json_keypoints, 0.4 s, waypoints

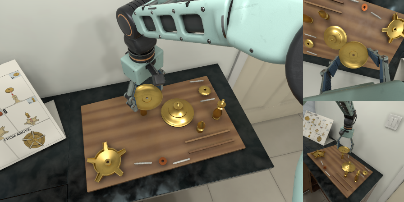R 574 108 131, 1 1 -100, -59 81 0, 100. Base. Camera 206 119 657, 55 -4 -83, -14 -99 -5
{"arm": {"points": [573.1, 107.3, 251.1, 609.4, 59.6, 131.1, 538.9, 156.5, 131.1]}, "base": [0.0, 0.0, 0.000]}

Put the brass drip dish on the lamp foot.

{"arm": {"points": [565.4, 11.9, 238.2, 597.4, -31.1, 118.2, 534.6, 55.4, 118.1]}, "base": [-0.1, 0.1, 0.000]}
